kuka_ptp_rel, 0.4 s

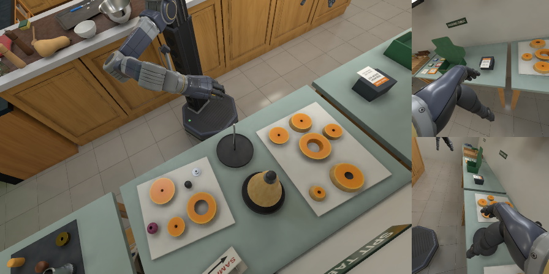R joints 81 79 -66 78 115 -93 -33, 428 -380 320, -18 31 -93, 77 64 6, 96, tips 15 -12 123, 21 106 124, 4 106 125, -13 107 122, -28 104 102. L joints 69 71 -62 100 67 -76 37, 534 304 319, 12 -32 -94, -98 -17 -6, 96, tips 15 12 123, 21 -106 124, 4 -106 125, -13 -107 122, -28 -104 102. Torso joints 636. Base. Camera 799 -717 866, -40 30 -87, 77 62 -14

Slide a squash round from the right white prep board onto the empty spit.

R: PTP_REL {A1 -0.64, A2 -0.02, A3 -0.19, A4 -1.29, A5 -0.12, A6 -0.11, A7 -0.64}
L: PTP_REL {A1 -0.83, A2 0.24, A3 -0.23, A4 -0.51, A5 -0.40, A6 0.10, A7 0.40}
SET_base({forward 16.9, left -13.9, turn_left -1.85})
